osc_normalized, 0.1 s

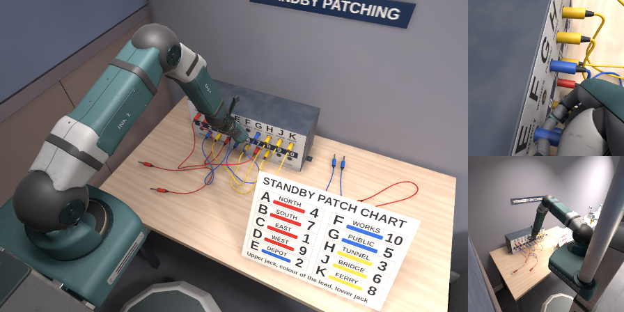R 688 -51 132, 66 48 -58, -7 -73 -68, 3, tips 17 34 107, 18 57 110, 7 45 63. Base. Camera -69 -433 963, 58 30 -76, 42 -91 -5

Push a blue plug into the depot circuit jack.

[-0.011, 0.000, -0.002, 0.000, 0.000, 0.000, 0.85, 0.000, -0.016, 0.000, -0.002, 0.012, -0.001, 0.000, 0.000, 0.000, 0.000, 0.000, 0.000]
